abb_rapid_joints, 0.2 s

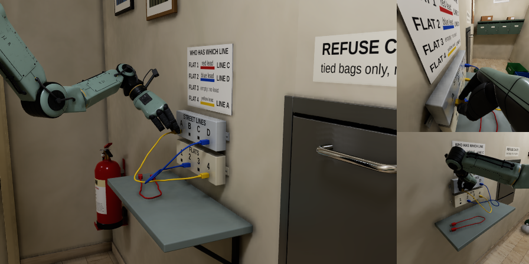R joints -47 30 75 -49 -101 131, 632 326 208, 58 10 -81, 12 -99 -4, 0, tips 16 43 148, 22 71 151, 8 54 76, -13 52 68. Torso joints 806. Camera 428 -977 434, 21 96 -18, 98 -22 0
MoveAbsJ [-47.4,30.4,75.2,-49.3,-101.3,131.3], vmax, fine, tool0;
g_MoveTo 0.0;
Set_thumb [16.2,43.1,147.9];
Set_index [22.1,70.7,150.8];
Set_middle [8.1,53.7,76.0];
Set_ring [-13.4,52.2,67.6];
Set_torso [805.8];

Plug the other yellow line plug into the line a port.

MoveAbsJ [-47.1,31.8,72.3,-49.0,-99.7,132.3], vmax, fine, tool0;
Set_thumb [22.2,71.1,136.9];
Set_index [27.0,39.3,136.9];
Set_middle [8.0,53.7,76.0];
Set_ring [-13.4,52.1,67.7];
